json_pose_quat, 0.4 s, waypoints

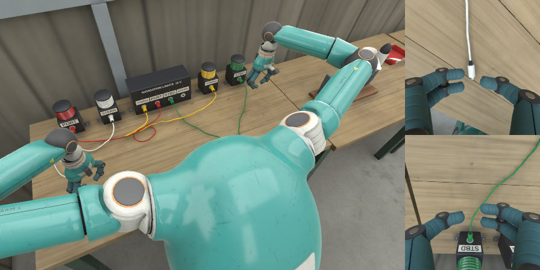R 456 -383 930, 0 1 -100, -10 100 1, 23, tips 0 -20 129, 12 19 131, -12 19 130. L 305 343 875, 1 0 -100, 56 -83 1, 22, tips 0 20 130, 12 -19 131, -12 -20 131. Base. Camera -175 189 1614, 55 -28 -79, -42 -91 2
{"right": {"position": [0.456, -0.383, 0.930], "rotation": [0.001, 0.048, -0.999, -0.007], "gripper": 0.023, "thumb": [0.000, -0.020, 0.129], "index": [0.012, 0.019, 0.131], "middle": [-0.012, 0.019, 0.130]}, "left": {"position": [0.305, 0.343, 0.875], "rotation": [0.002, 0.956, 0.294, 0.003], "gripper": 0.022, "thumb": [0.000, 0.020, 0.130], "index": [0.012, -0.019, 0.131], "middle": [-0.012, -0.020, 0.131]}, "base": [0.000, 0.000, 0.000]}

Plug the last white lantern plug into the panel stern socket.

{"right": {"position": [0.457, -0.383, 0.930], "index": [0.012, 0.020, 0.131], "middle": [-0.012, 0.019, 0.131]}, "left": {"position": [0.303, 0.344, 0.819], "rotation": [0.000, 0.933, 0.359, 0.000], "middle": [-0.012, -0.019, 0.131]}}
